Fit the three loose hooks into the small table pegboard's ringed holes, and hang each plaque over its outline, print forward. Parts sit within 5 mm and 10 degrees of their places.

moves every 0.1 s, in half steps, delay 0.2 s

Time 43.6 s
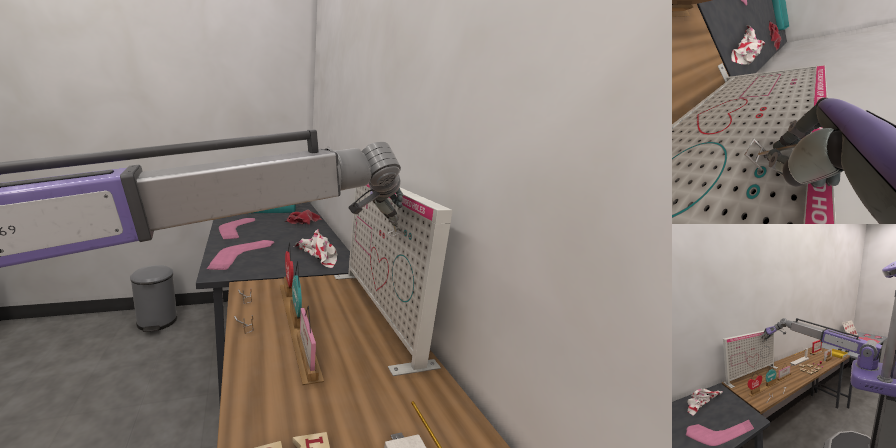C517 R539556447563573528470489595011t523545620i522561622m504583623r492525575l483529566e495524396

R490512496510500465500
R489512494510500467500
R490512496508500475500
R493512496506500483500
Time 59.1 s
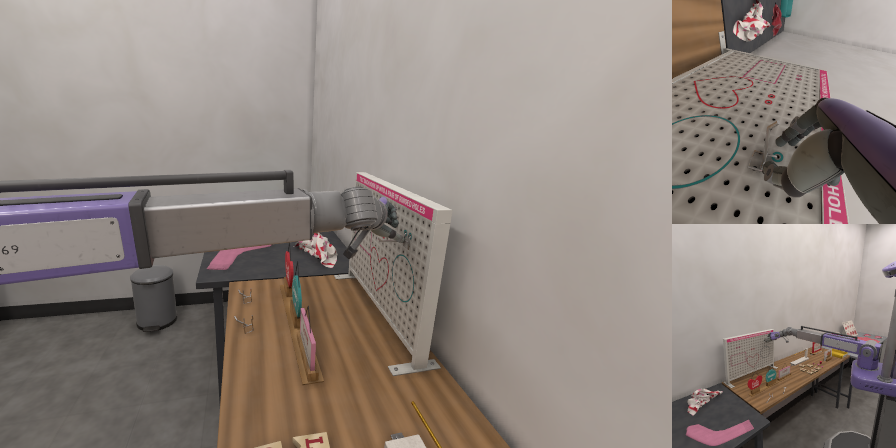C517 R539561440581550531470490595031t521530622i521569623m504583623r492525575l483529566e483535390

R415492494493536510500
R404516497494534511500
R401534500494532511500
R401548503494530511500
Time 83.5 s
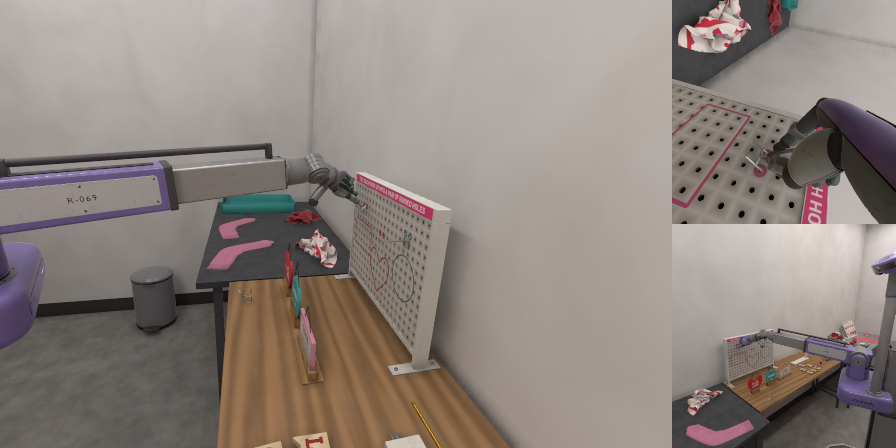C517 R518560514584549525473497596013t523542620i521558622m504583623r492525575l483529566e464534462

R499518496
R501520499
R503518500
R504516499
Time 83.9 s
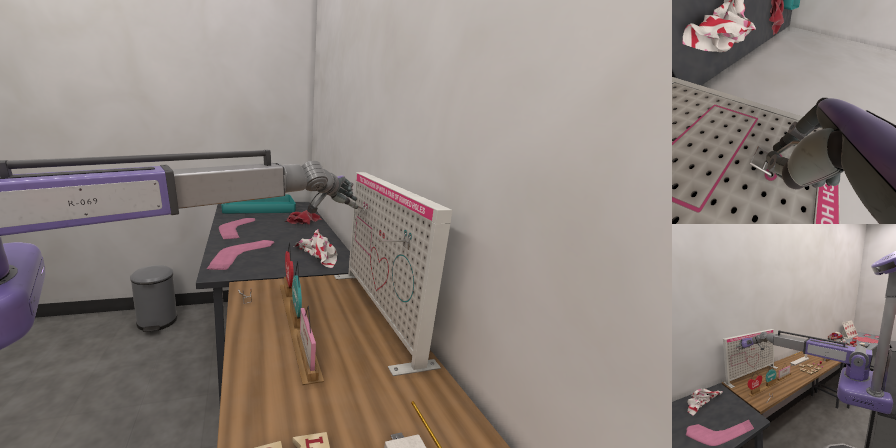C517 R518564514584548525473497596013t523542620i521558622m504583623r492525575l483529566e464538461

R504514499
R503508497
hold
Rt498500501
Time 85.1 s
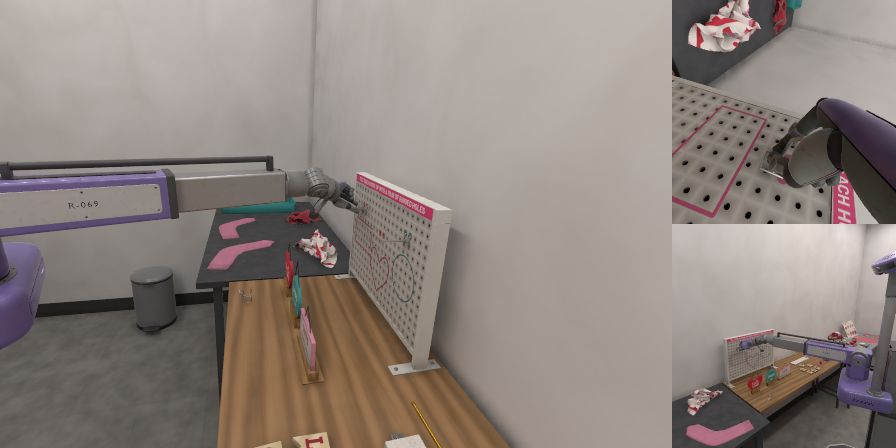C517 R519567514584548525473497596011t521543621i521555621m504583623r492525575l483529566e465540462

Rt501495500i500502500
hold
Rt501494501
Rt500493501i500502500
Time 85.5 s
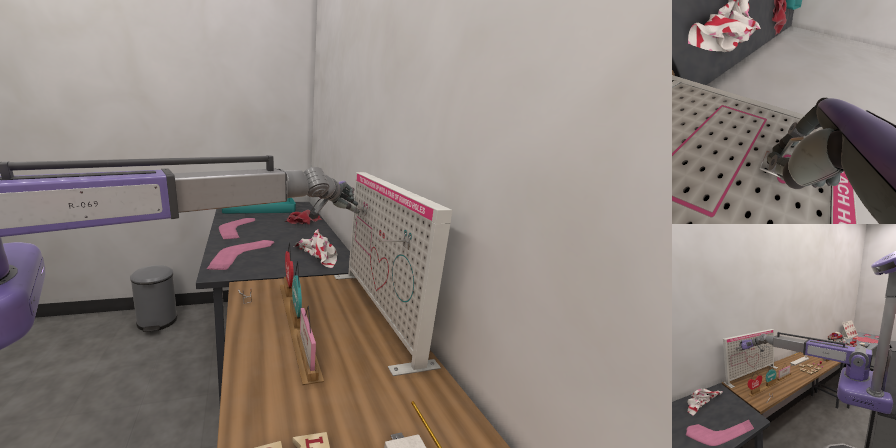C517 R519567514584548525473497596015t522540621i521556621m504583623r492525575l483529566e465540462

Rt499492501i500502500
Rt499494501
Ri500502500
Ri500502500
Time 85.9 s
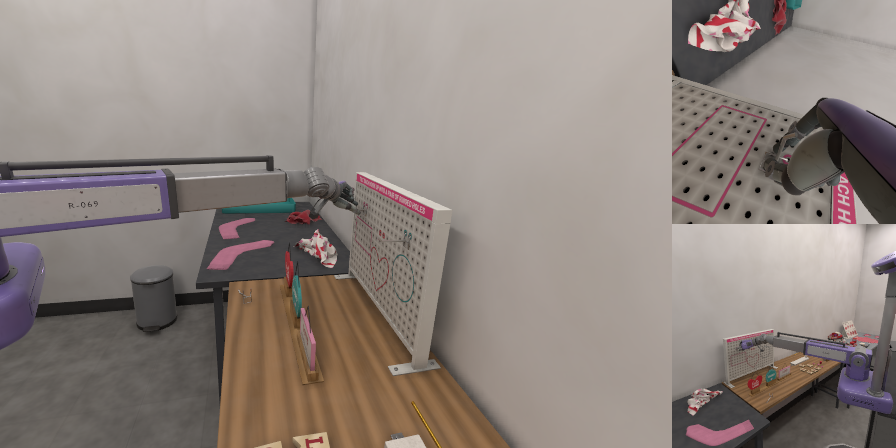C517 R519567514584548525473497596024t522532622i521558622m504583623r492525575l483529566e465540462

Ri500502500
Ri500503500
Ri500504501
Ri500505501
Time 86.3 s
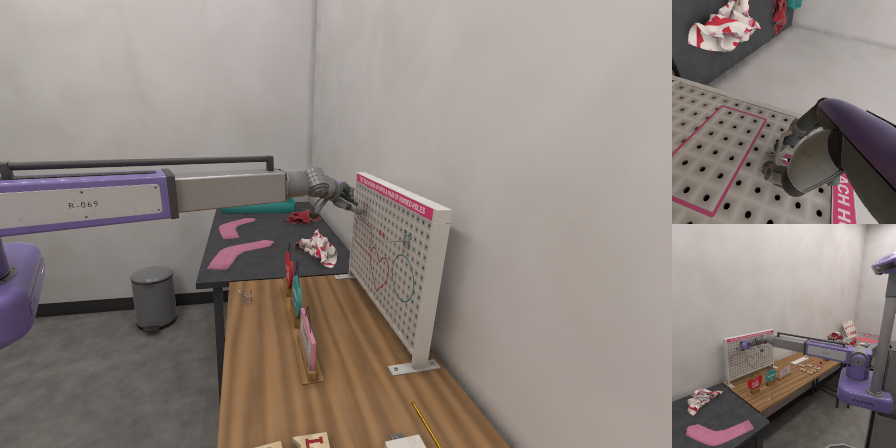C517 R519567514584548525473497596026t521530622i521561622m504583623r492525575l483529566e465540462

Ri500505501
R496486496
R492464494i500503500
R479450493500508503500
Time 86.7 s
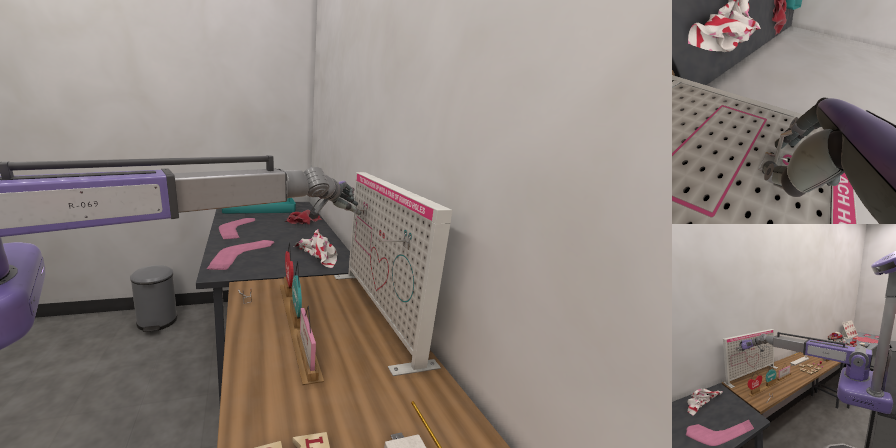C517 R519566514584548525473497596029t521530622i521567623m504583623r492525575l483529566e465540462

R462448493499522507500
R439460490499532510500
R417480487499536513500
R400504485499534513500
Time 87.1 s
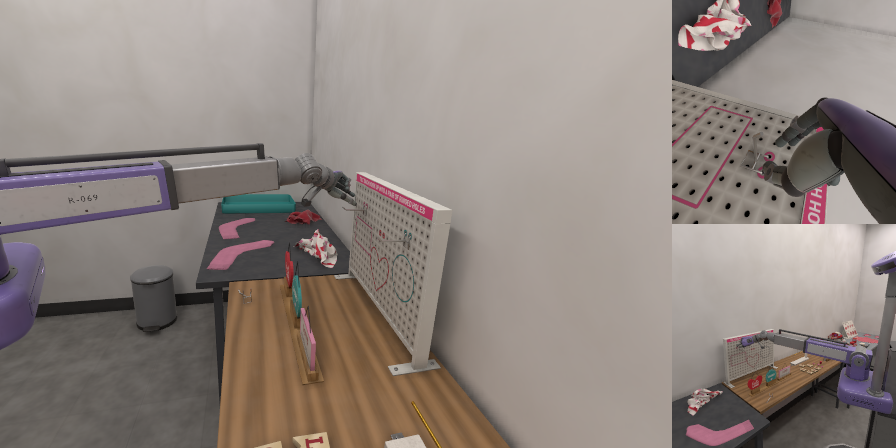C517 R512558513584552514486497599030t521530622i521568623m504583623r492525575l483529566e455531464

R395524486499532513500
R397538490497530514500
R401548492497528514500
R405554493497528511500
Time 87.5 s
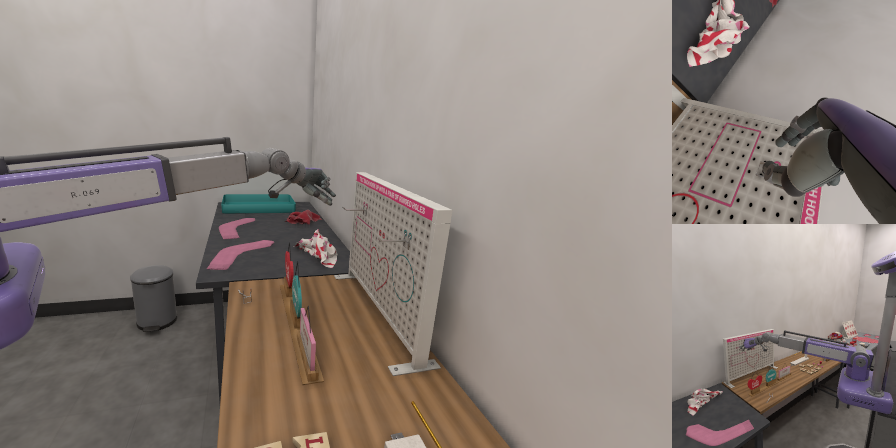C517 R492562510580560494509498600030t521530622i521568623m504583623r492525575l483529566e433531468

R408560493499528510500
R409564492499528510500
R414568490499528510500
R419570487497530508500
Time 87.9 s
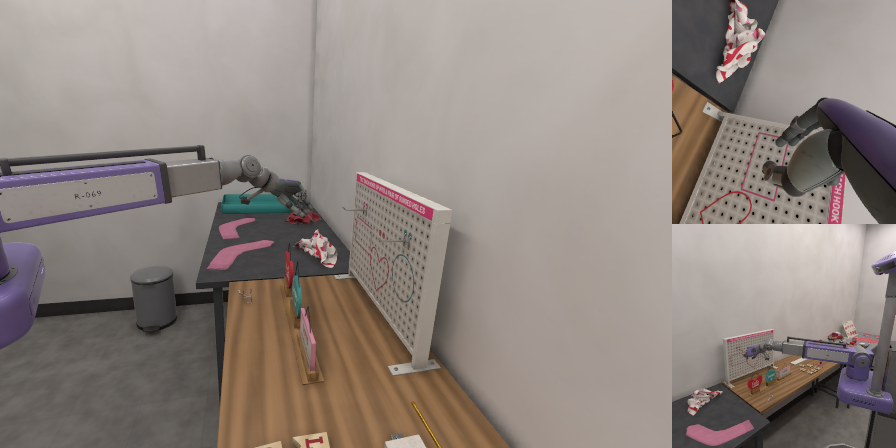C517 R472574509573565479528500596030t521530622i521568623m504583623r492525575l483529566e414540472

R422574485497532508500
R425576482499532507500
R431580479499534507500
R436582473499534507500
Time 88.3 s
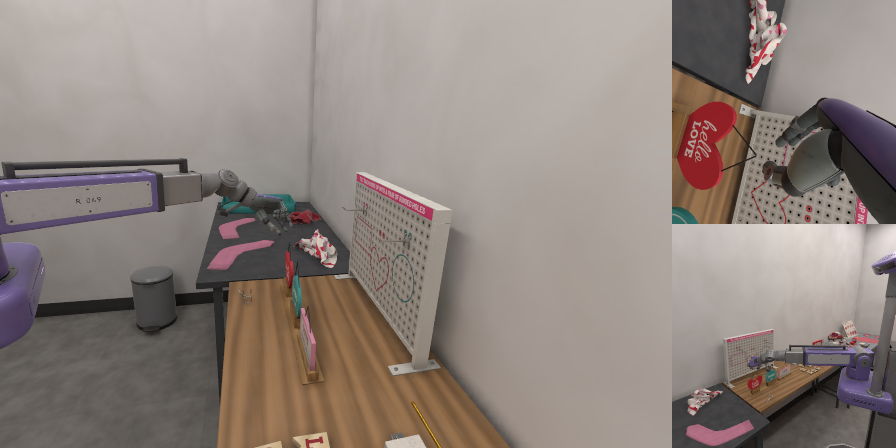C517 R456590506564568463547503588030t521530622i521568623m504583623r492525575l483529566e399550477

R443586469499536507500
R446588463499536507500
R453588462497536508500
R459582462496534507500
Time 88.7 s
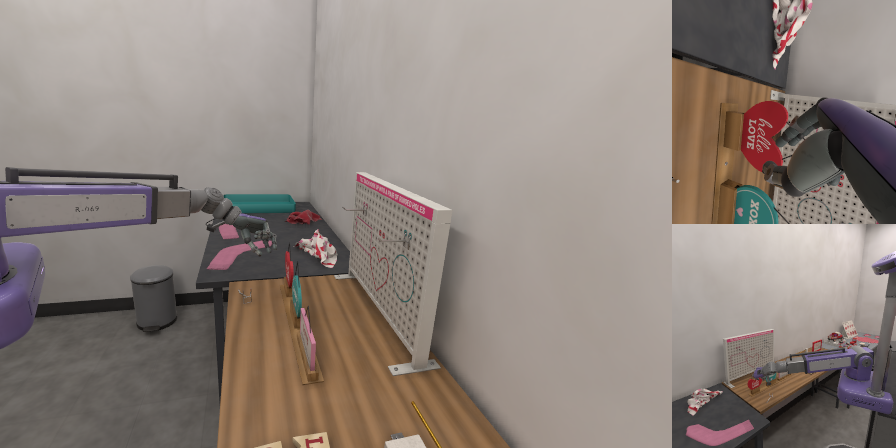C517 R443607499550570449567506574030t521530622i521568623m504583623r492525575l483529566e390564481

R469570469497528506500
R479552476499520504500
R487534484500514503500
R493520490499508501500
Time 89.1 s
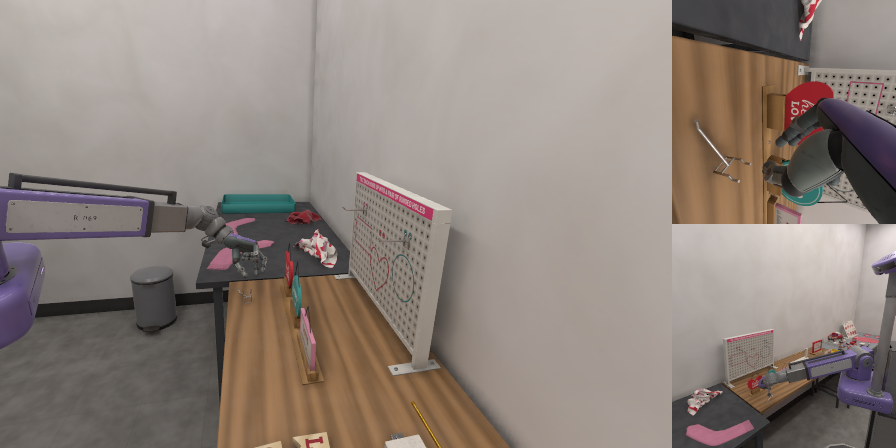C517 R436621493538570440579509560030t521530622i521568623m504583623r492525575l483529566e386573483

hold
hold
hold
R500498497
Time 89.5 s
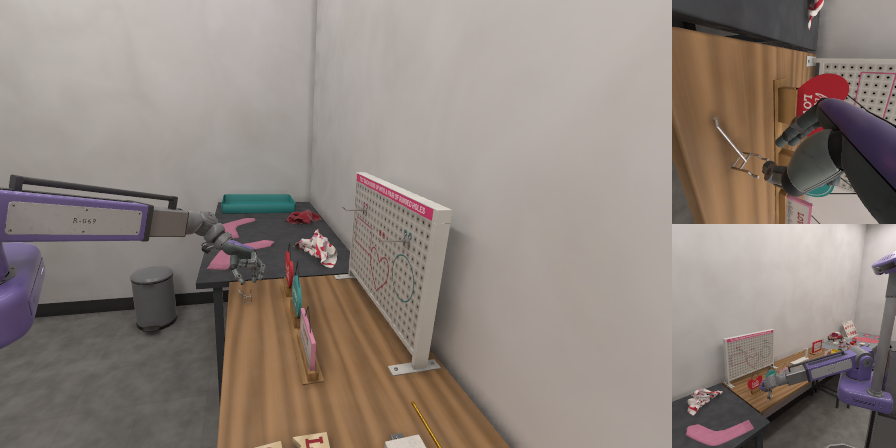C517 R435625492534570437582510556030t521530622i521568623m504583623r492525575l483529566e386577484

hold
hold
R501500499
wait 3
R493506493
R486518486
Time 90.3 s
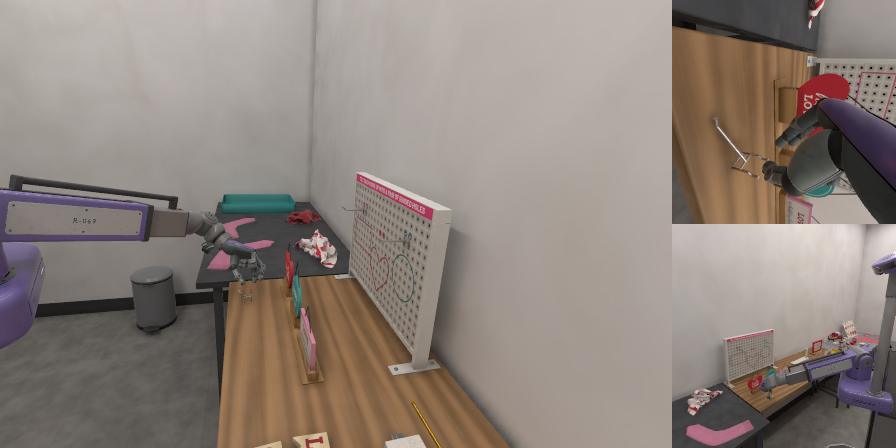C517 R435625492534570437582510556030t521530622i521568623m504583623r492525575l483529566e386577484

R484534484501502501500
R487546487
R493544493
R496536496
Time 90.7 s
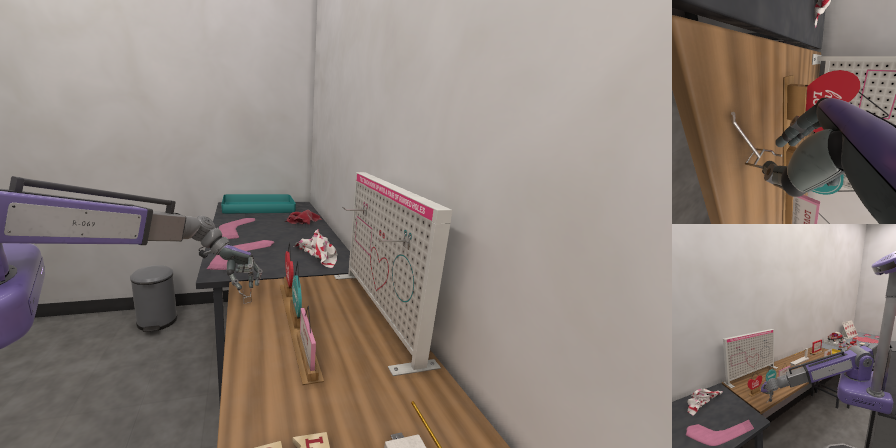C517 R432632489533570437583510555030t521530622i521568623m504583623r492525575l483529566e384582482

R499522499500500500500
R500512497
R500504497
hold
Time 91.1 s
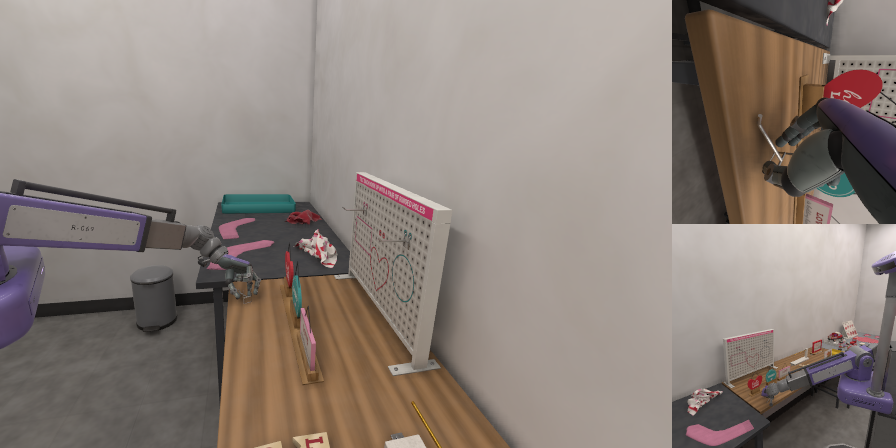C517 R431637489533570437583510555030t521530622i521568623m504583623r492525575l483529566e383587482

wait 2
R501498499t500508499i501498500
hold
Rt500508498i501498500
Rt500508498i500498500
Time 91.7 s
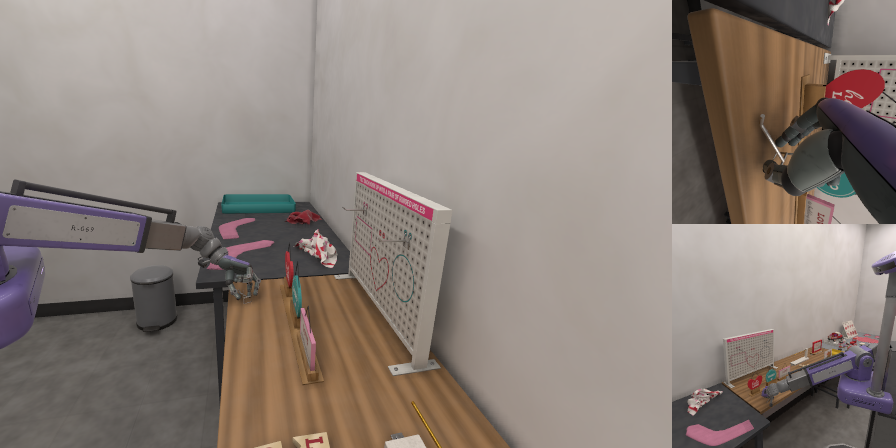C517 R431638489533570437583510555024t521536622i522567623m504583623r492525575l483529566e384587482

Rt501508498i500498500
Ri500498500
Ri500498500
Rt500501500i500498500
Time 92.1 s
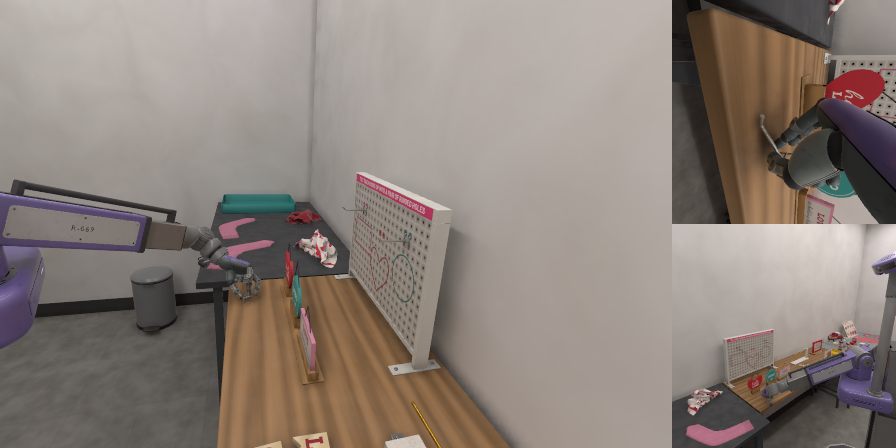C517 R431638489533570437583510555014t522544620i522565623m504583623r492525575l483529566e384587482

Ri500497499
Ri500496499
Ri500496499
Rt500501499i499498500
Rt501502499
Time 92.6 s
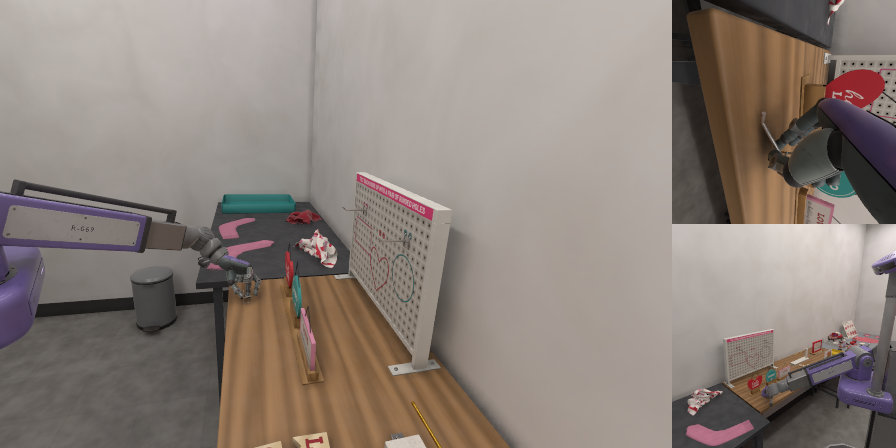C517 R431638489533570437583510555013t522545620i522562622m504583623r492525575l483529566e384587482

R500496497504498504500
R503490494511498511500t501503498
R507484490520496517500
R510484487525494523500t501504498
